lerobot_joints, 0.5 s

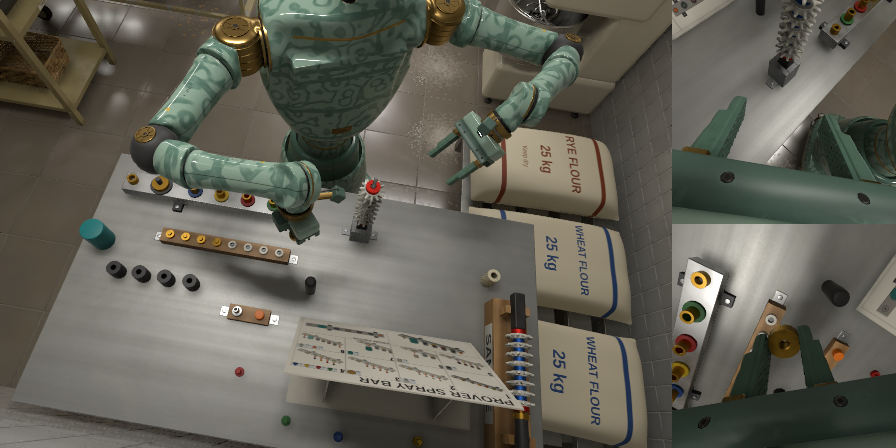R joints 102 45 -79 105 -132 126 -89, 498 -210 190, 0 -1 -100, 97 26 0, 27. L joints 87 65 -63 125 -90 74 -46, 438 146 234, 11 -70 -70, -99 -15 -1, 70. Torso joints 255. Base. Camera 850 -275 1029, -38 17 -91, 27 96 6
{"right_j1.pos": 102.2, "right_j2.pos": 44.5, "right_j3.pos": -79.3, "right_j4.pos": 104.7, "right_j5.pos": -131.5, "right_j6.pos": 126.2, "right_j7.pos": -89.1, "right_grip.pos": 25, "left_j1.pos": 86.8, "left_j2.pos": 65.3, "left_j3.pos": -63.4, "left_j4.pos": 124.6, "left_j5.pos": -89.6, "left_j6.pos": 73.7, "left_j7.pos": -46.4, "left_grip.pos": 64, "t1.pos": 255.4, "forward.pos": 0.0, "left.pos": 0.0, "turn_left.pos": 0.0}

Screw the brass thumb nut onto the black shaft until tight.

{"right_j1.pos": 110.0, "right_j2.pos": 30.1, "right_j3.pos": -74.4, "right_j4.pos": 100.5, "right_j5.pos": -132.0, "right_j6.pos": 139.0, "right_j7.pos": -72.2, "right_grip.pos": 0, "left_j1.pos": 86.7, "left_j2.pos": 65.3, "left_j3.pos": -63.5, "left_j4.pos": 124.6, "left_j5.pos": -89.7, "left_j6.pos": 73.6, "left_j7.pos": -46.4, "left_grip.pos": 64, "t1.pos": 256.0, "forward.pos": 0.0, "left.pos": 0.0, "turn_left.pos": 0.0}
